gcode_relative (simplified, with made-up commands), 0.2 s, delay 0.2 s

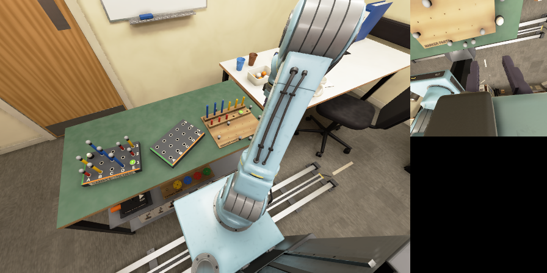R 367 -343 206, 0 0 -100, 0 -100 0, 39. Camera 5 154 698, 52 -25 -81, -43 -90 0

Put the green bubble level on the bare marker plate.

G91 G1 X36.0 Y8.8 Z-26.6
